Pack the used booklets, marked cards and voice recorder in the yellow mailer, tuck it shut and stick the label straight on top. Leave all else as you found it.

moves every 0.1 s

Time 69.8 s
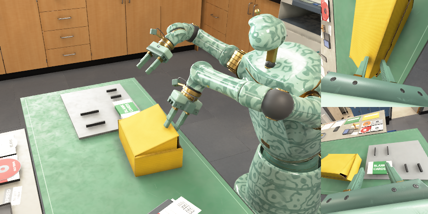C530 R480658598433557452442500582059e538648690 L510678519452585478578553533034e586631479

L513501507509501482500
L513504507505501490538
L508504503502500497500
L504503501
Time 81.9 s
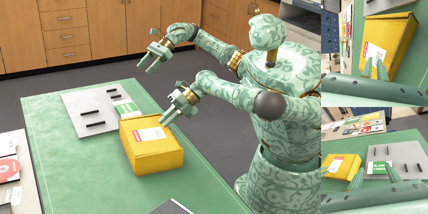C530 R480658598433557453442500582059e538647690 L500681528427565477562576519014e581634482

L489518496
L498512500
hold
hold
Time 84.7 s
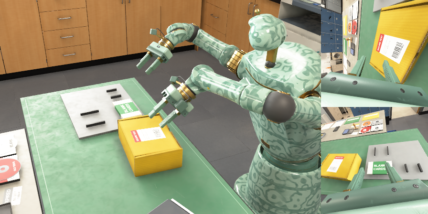C530 R480658598433557453442500582059e538648690 L499668515427564477561577519050e589631475

L548480481500500499510
L548481481
L545482483
L528489490
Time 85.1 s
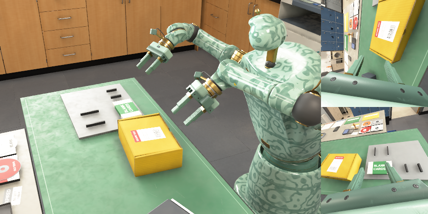C530 R480658598433557453442500582059e538648690 L519660508427564477561577519060e606627465

L510496497
hold
hold
hold
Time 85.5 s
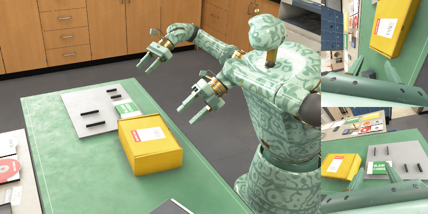C530 R480658598433557453442500582059e538648690 L521659507427564477562576519060e608627464

hold
hold
hold
hold
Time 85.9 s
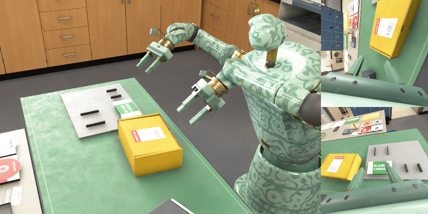C530 R480658598433557453442500582059e538648690 L521659507427564477562576519060e608627464

hold
hold
hold
hold
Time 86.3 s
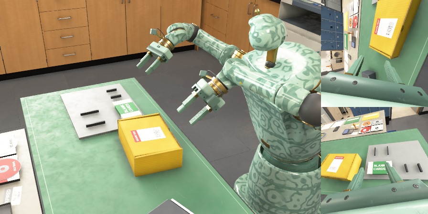C530 R480658598433557453442500582059e538648690 L521659507427564477562576519060e608627464

done
